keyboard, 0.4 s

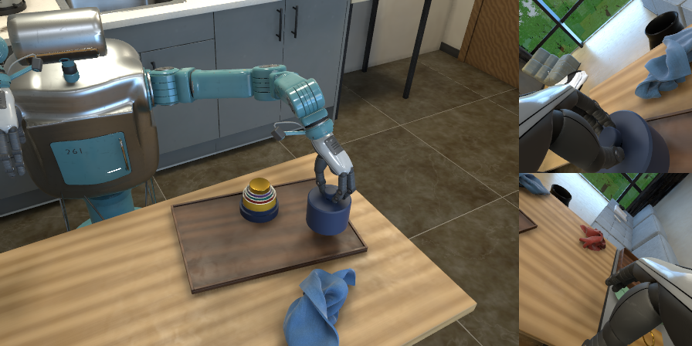R -494 575 781, 0 100 0, 31 0 -95, 96, tips 15 -12 123, 21 106 124, 4 106 125. L 170 683 792, 0 100 0, -73 0 68, 22, tips 15 -27 124, 22 -64 126, 5 -63 125. Base. Camera 823, 1 62 78, 100 -1 0

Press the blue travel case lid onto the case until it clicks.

L> a67 r52 w33 x15 thumb 1 -7 -3 index -1 3 -2 middle 0 2 0
